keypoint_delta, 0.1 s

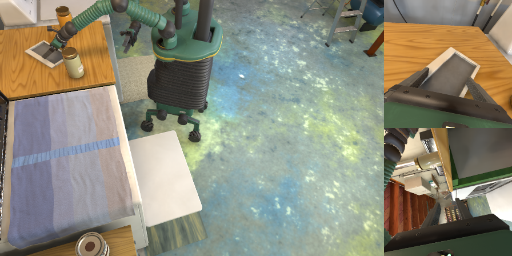R -334 1154 1447, -15 0 -99, 0 100 0, 44. L -779 1125 1337, -72 69 6, 8 0 100, 110. Base. Camera 2112, 8 81 58, 100 -10 0

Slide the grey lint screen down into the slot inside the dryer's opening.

R500500500 L501505501 B500500500
